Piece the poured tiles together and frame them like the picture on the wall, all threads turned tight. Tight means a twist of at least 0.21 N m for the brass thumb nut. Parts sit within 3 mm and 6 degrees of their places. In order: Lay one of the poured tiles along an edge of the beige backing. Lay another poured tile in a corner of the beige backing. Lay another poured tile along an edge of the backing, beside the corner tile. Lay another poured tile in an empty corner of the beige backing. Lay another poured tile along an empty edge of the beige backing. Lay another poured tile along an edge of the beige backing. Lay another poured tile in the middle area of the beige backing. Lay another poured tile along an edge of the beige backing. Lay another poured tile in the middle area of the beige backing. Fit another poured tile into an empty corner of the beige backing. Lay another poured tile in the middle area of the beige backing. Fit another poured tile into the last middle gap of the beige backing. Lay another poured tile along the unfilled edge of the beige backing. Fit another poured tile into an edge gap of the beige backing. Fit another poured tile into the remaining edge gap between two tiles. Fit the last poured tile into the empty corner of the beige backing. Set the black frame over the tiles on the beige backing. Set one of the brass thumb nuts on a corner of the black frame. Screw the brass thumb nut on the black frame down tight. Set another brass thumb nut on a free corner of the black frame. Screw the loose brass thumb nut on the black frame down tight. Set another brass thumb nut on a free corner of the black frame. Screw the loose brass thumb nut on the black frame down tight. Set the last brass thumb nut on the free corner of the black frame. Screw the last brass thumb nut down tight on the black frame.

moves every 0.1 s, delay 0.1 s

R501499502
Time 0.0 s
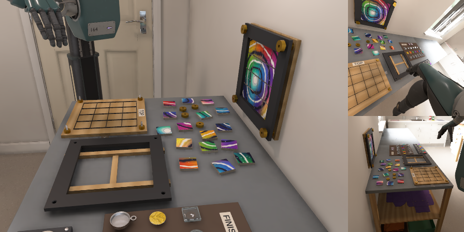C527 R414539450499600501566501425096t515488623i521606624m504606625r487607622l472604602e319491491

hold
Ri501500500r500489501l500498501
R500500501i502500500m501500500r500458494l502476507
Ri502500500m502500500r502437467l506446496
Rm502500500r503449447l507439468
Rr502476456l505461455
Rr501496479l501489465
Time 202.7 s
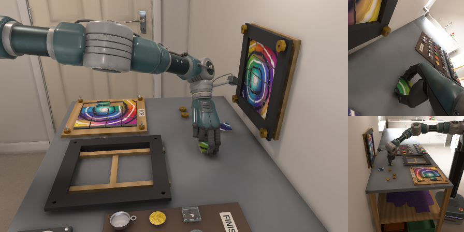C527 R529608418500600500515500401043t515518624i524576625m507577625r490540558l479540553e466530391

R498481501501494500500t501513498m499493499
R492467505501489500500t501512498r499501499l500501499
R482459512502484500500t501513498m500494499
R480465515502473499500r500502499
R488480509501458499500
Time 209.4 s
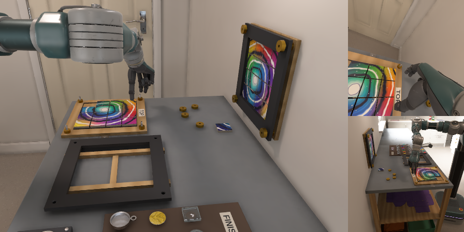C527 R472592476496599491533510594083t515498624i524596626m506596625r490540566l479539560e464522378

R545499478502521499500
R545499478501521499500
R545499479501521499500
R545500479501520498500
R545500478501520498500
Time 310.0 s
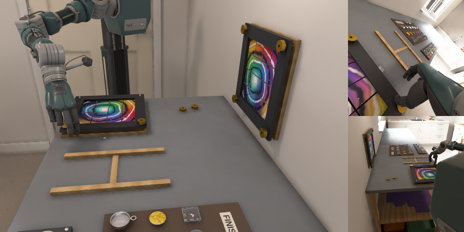C527 R425599426500600501547501412050t523513625i524578625m506578625r490541566l478539559e367543515

R484499503t490503499
R487499508t491498500
R491500513t492493501
R495500515t493487502
R501500515t497483503
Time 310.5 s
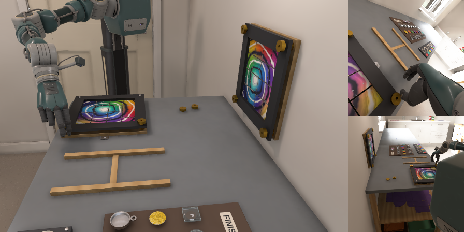C527 R420599426500600500547500411032t512531622i524578625m506578625r490541566l478539559e363540517

R507500514t502482502
R512502510t505484502
R513502506t508489501
Rt511494501
R505503502t512499501
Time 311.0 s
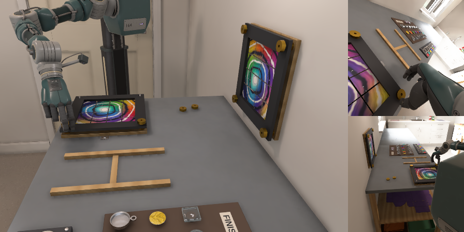C527 R422598430499600500547500412053t506509624i524578625m506578625r490541566l478539559e362539518

Rt509504501
Rt505506500
R499498502t499507500
Rt497507499
Rt496507499
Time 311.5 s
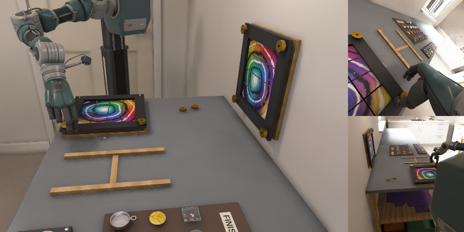C527 R423600431499600500547501412052t519510625i524578625m506578625r490541566l478539559e362540518

R499498501t496507499
Rt496507500
Rt495508500
hold
Rt494508499
Rt494508499
R500498499t494509498
R502498497t493509498
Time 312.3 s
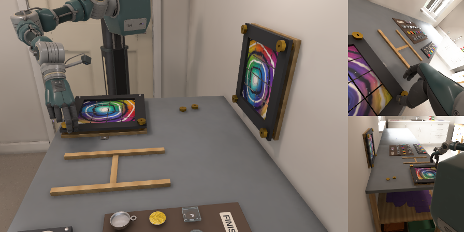C527 R423599431500600501547501411049t517513625i524578625m506578625r490541566l478539559e362539518

R503498495t493510498
R503498494
R501498494t493511499
R499498493t492510499
R498499494t491506499
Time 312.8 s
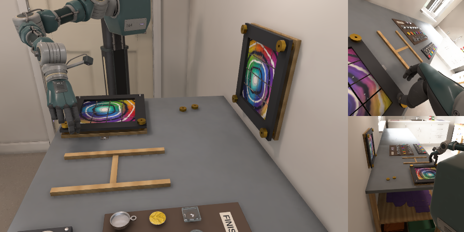C527 R425599429500600501546501411043t518520624i524578625m506578625r490541566l478539559e364541517

R497499494
R495499495t490500499
R494498496t492496500
R495499498t496493500
R495500499t499491501
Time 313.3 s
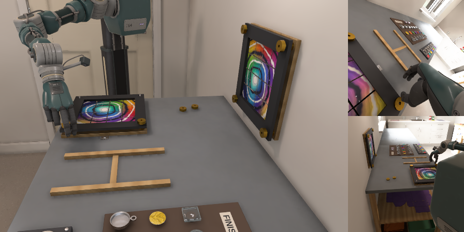C527 R424599426500600500546500411037t509525623i524578625m506578625r490541566l478539559e366542516

R495500500t500490501
R493500501t501489501
R492500503t501488501
R492500505t501486501
R494501507t501484501
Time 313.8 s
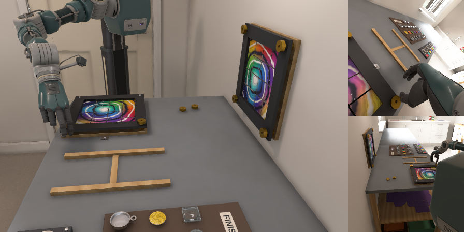C527 R421599425500600500547500412039t512524623i524578625m506578625r490541566l478539559e366541516

R496501508t502483501
R498501509t504484501
R500501509t506488501
R501502509
R502501509t505498501
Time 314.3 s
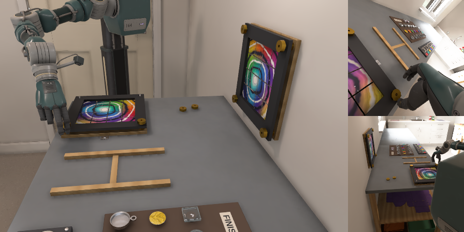C527 R419599427499600500547501412057t512506624i524578625m506578625r490541566l478539559e363540517

R503499507t504503501
R504498506t503506500
R505499506t502508500
R505499505t501509500
R506499503t501510500
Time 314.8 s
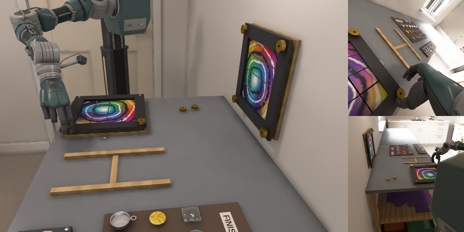C527 R420599430499600500547501412055t516508625i524578625m506578625r490541566l478539559e361539518

R507499502t501510499
R508499501t502511499
R508499499t502512499
R507499497t501513499
R505499496t500513499
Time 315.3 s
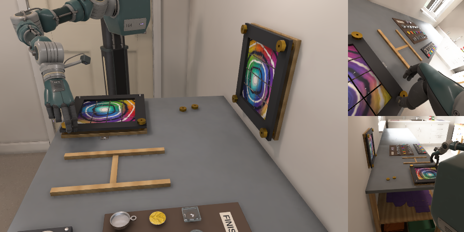C527 R423599431499600501547501412052t518511624i524578625m506578625r490541566l478539559e362540518

R503499495t498512499
R501500494t497509499
R500500494t496505500
R499499495t495501500
R498499496t494499500
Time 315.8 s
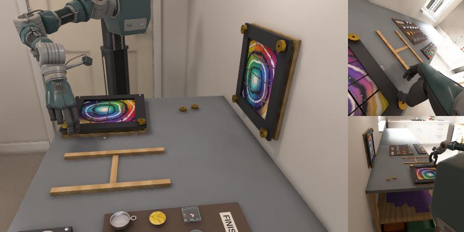C527 R425599428499600501547501412039t519524624i524578625m506578625r490541566l478539559e365542516

R496499496t493497500
R495499496t493495500
R494499497t494493500
R494499500t496492501
R493499501t497491501
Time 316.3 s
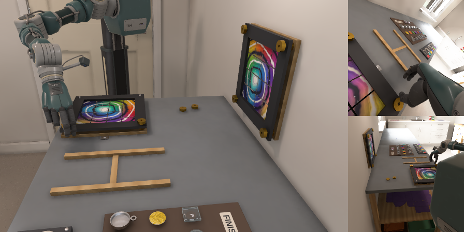C527 R424599425500600500547501412040t514523623i524578625m506578625r490541566l478539559e367542515

R492499502t497489501
R492500503t497487501
R492500506t497486501
R493501508t497484501
R494501509t498482501
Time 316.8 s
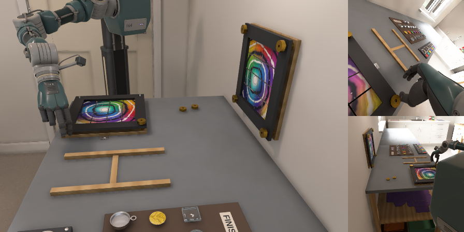C527 R421599425500600500547500411039t512524623i524578625m506578625r490541566l478539559e365541516

R498501510t502482501
R500501509t505488500
R502500508t505495500
R502499507t504501500
R503499507t503504500
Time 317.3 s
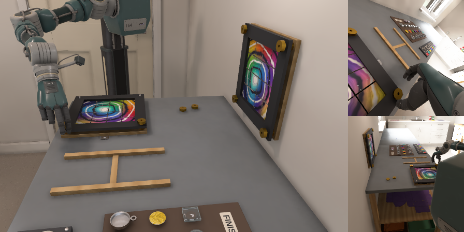C527 R419599429499600500547501412059t514504624i524578625m506578625r490541566l478539559e362540518

R504499506t501509500
R504499505t501510500
R506499504t501510500
R507499502t502511500
R509499501t503511500
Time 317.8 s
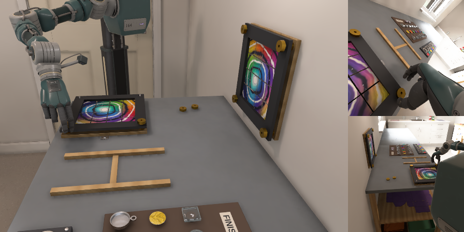C527 R420599431499600500547501412053t513509624i524578625m506578625r490541566l478539559e361539519

R509499500t504512500
R508499498t504514499
R506500496t503515499
R505500495t501514499
R503501495t499512499
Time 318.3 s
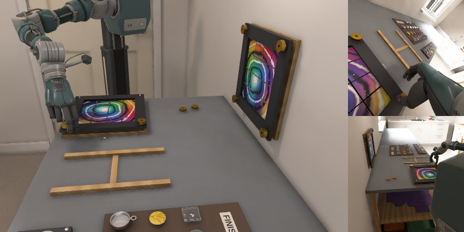C527 R424599430499600501547501412047t518515624i524578625m506578625r490541566l478539559e363541517

R500500494
R499499495t497503499
R499498496t496499500
R498499497t496496500
R497499497t498492501
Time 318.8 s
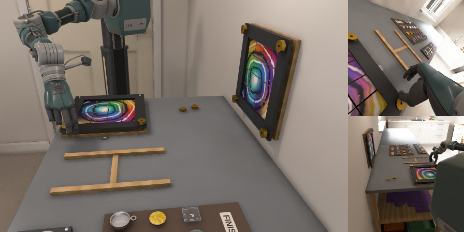C527 R425599427499600500547501412038t516525623i524578625m506578625r490541566l478539559e366542516

R496499497t499491501
R494499498t499490501
R493500500t497490501
R491500501t495490501
R491500503t494489501
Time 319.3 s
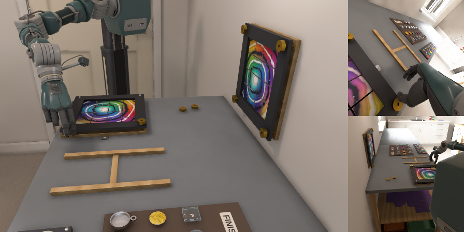C527 R423599425500600500547500412041t519521624i524578625m506578625r490541566l478539559e367542515

R491501505t493488500
R492502507t492486500
R492502508t492484500
R493502508t491481501
R493502509t490478501
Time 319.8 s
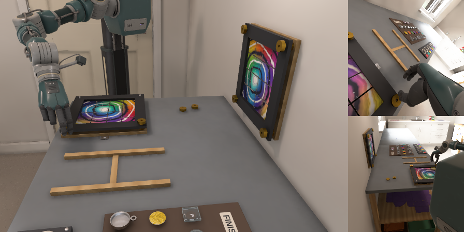C527 R421598426501600500547500412037t518526623i524578625m506578625r490541566l478539559e364541517

R495503511t490475501
R496504512t490472500
R501505509t495482499
R504501506t503503500
R506498506t506513501
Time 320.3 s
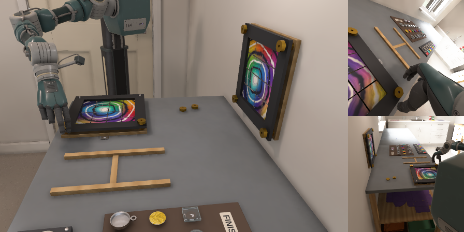C527 R419599429500600500546501411063t508500623i524578625m506578625r490541566l478539559e361540519

R505498505t506515501
R506499503
R507499502t503508500
R508500501t504509500
Rt506510500
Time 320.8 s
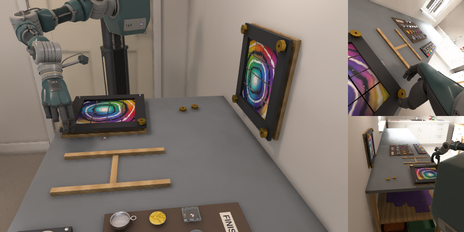C527 R421599431499600500547501412053t511510624i524578625m506578625r490541566l478539559e361540518

Rt506512499
Rt505512499
Rt504511499
hold
R503502500t504510499
R505502498t503511499
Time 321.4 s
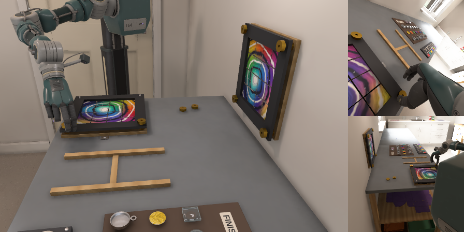C527 R422599431499600501547501412049t515514624i524578625m506578625r490541566l478539559e362540518

R507502497
R507502495
R506502494t504514499
R505502493t504517499
R504502493t503520499
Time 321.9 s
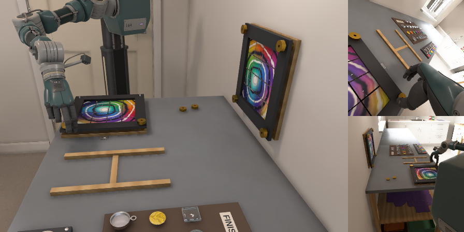C527 R423599429499600501547502412055t516508624i524578625m506578625r490541566l478539559e364541517

R503502493t503523498
R501502493t502526498
R500502492t501529497
R499502492t500531496
R497502493t498534496
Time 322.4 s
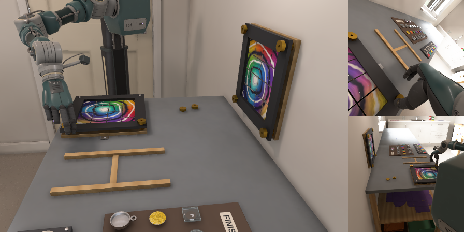C527 R423599427499600502547502412059t520504625i524578625m506578625r490541566l478539559e366542516

R496501494t496536495
R495501494t494538494
R495501495t493540493
R502501499500500500500t492541492
Rt491542491
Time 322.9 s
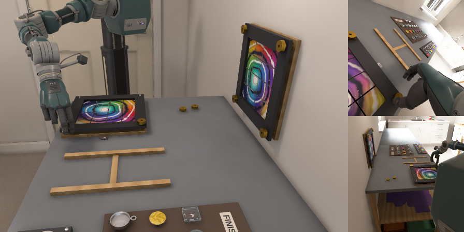C527 R421599427499600503546503411056t524506625i524578625m506578625r490541566l478539559e366542516

Rt490540490
Rt490540490
hold
Rt489539489
R500500495t489539489
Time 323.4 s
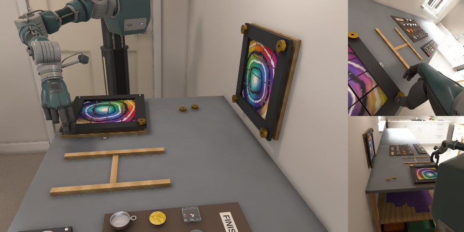C527 R422599429499600505546505411053t520510625i524578625m506578625r490541566l478539559e366542516

R499500502t488539489
R496500507t492521497i500496500m500496500
R490499506t497512499i500499500m500499500
R486499503t499511499i500496500m500497500r500500498l501501499
R488500502t499513498i499495499m500496499r500500497l501501497
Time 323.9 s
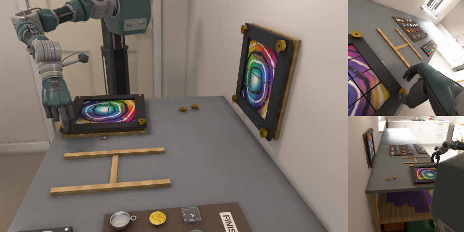C527 R420599431499600503546503411041t518519624i524576625m506576625r490541566l478539559e362540518

R495500502i499496499
Rt497497500i500501500m500501500r500499500l501500500
Rt496494501i501502501m500501501r500500502l500500502
Rt496495501r500500503l500499503
R498503507498499500500t498498501
